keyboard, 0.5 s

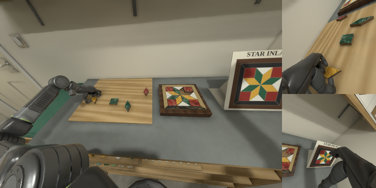R 410 63 279, 0 100 0, 58 0 81, 96, tips 15 -12 123, 21 106 124, 4 106 125, -13 107 122, -28 104 102. L -358 438 465, 0 100 0, -69 0 -72, 26, tips 16 -18 107, 16 -75 108, 7 -44 74, -10 -40 66, -21 -39 59. Base. Head 36 35. Camera 1292, -5 66 75, 100 8 0

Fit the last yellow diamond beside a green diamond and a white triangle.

L> x7 thumb 1 -1 0 index 1 4 0
